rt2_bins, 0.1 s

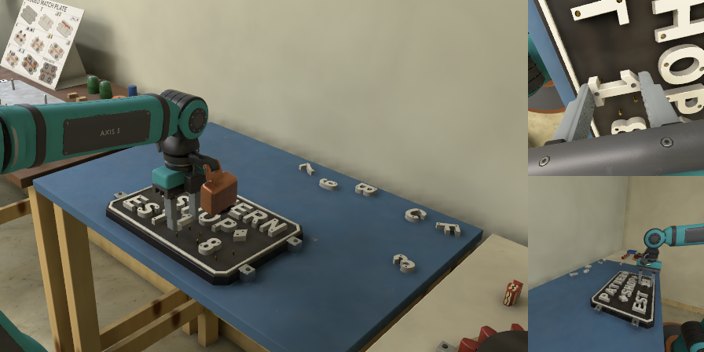R 369 -87 56, 0 0 -100, 92 -38 0, 47. Camera -516 -557 652, 85 29 -44, 34 -94 4

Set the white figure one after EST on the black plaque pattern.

0 128 128 124 128 128 126 170
